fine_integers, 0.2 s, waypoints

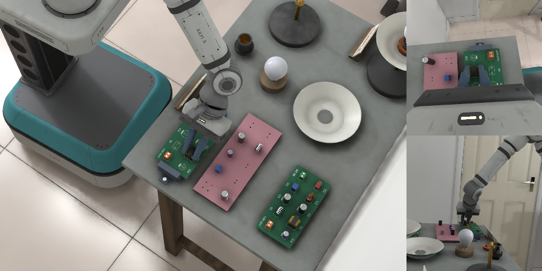R 562 -230 850, -5 -58 -82, -100 8 0, 20. Camera 883 -785 2357, -19 37 -91, 87 50 2
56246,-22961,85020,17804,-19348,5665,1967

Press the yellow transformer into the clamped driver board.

56276,-22964,85198,17885,-19357,5637,2967
